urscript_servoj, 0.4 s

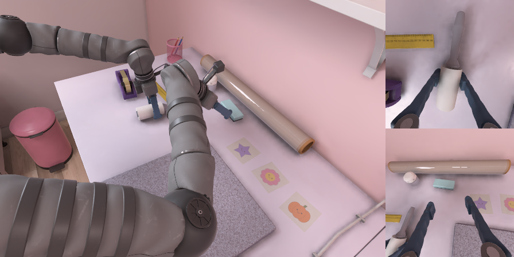R joints 52 46 -57 98 55 -84 81, 693 -310 139, 66 -12 -74, -17 -98 0, 82. L joints 72 -5 -89 44 -132 84 -4, 644 -71 22, 12 -7 -99, -50 -86 0, 45. Camera 152 -559 652, 58 36 -73, 57 -82 5
servoj([0.9047, 0.8022, -1.0020, 1.7077, 0.9536, -1.4735, 1.4212]) # right
rq_move(86) # right
servoj([1.2495, -0.0914, -1.5531, 0.7617, -2.3021, 1.4725, -0.0659]) # left
rq_move(161) # left

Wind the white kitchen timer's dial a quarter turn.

servoj([1.2504, -0.0922, -1.5540, 0.7617, -2.3025, 1.4740, -0.0649]) # left
rq_move(79) # left
